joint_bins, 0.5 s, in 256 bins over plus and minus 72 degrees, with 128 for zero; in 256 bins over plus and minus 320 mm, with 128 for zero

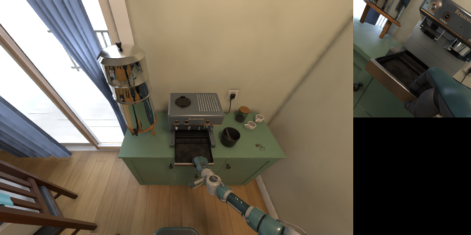R joints 4 33 -48 82 -51 -20 94, 483 -118 791, 37 15 -92, 90 19 39, 6, tips 15 31 123, 20 54 125, 2 50 125, -12 48 122, -28 49 109. Torso joints 885. Base. Head 0 47. Camera 132 -4 1606, 68 0 -73, 0 -100 0

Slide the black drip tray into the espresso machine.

146 121 123 108 135 136 127 0 128 128 128 128 128 128 128 128 128 128 128 128 128 128 128 128 128 128 128 128 128
